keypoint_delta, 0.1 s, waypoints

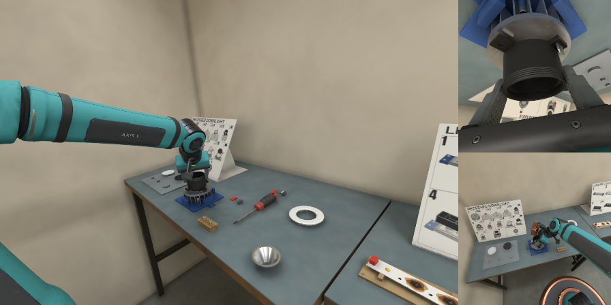R -161 305 765, -11 83 55, -98 0 -19, 71. Camera 399, -3 28 96, 99 11 0

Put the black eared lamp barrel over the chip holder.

R500509500495499499507499503
